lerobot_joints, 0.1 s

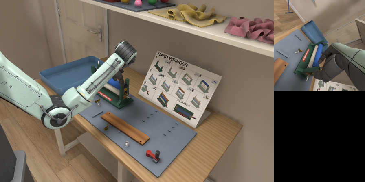R joints 76 24 103 43 -105 -82, 350 -491 206, 16 -31 -94, 94 35 5, 18, tips 19 30 149, 20 83 150, 8 52 89, -14 49 80. Torso joints 727. Base. Camera -455 -267 713, 77 -32 -56, -34 -94 6
{"j1.pos": 75.6, "j2.pos": 24.1, "j3.pos": 103.0, "j4.pos": 43.5, "j5.pos": -105.5, "j6.pos": -81.9, "grip.pos": 16, "thumb_x.pos": 19.1, "thumb_y.pos": 30.0, "thumb_z.pos": 148.8, "index_x.pos": 19.9, "index_y.pos": 82.5, "index_z.pos": 150.1, "middle_x.pos": 8.3, "middle_y.pos": 52.1, "middle_z.pos": 89.4, "ring_x.pos": -13.7, "ring_y.pos": 48.7, "ring_z.pos": 79.6, "t1.pos": 726.8, "forward.pos": 0.0, "left.pos": 0.0, "turn_left.pos": 0.0}

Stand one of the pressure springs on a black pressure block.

{"j1.pos": 80.1, "j2.pos": 19.1, "j3.pos": 106.6, "j4.pos": 43.4, "j5.pos": -104.8, "j6.pos": -82.5, "grip.pos": 16, "thumb_x.pos": 19.3, "thumb_y.pos": 30.0, "thumb_z.pos": 148.8, "index_x.pos": 19.8, "index_y.pos": 82.2, "index_z.pos": 150.1, "middle_x.pos": 8.2, "middle_y.pos": 52.2, "middle_z.pos": 89.6, "ring_x.pos": -13.7, "ring_y.pos": 48.7, "ring_z.pos": 79.7, "t1.pos": 726.9, "forward.pos": 0.2, "left.pos": 0.0, "turn_left.pos": 0.0}
